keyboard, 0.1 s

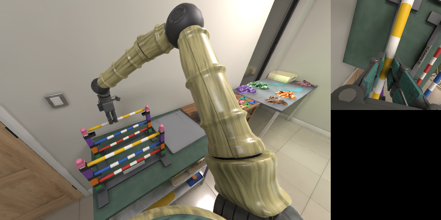R -341 461 548, 0 100 0, 59 0 -80, 17. Base. Camera 744, 0 57 82, 100 0 0

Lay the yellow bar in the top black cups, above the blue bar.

> d2 s2 x7
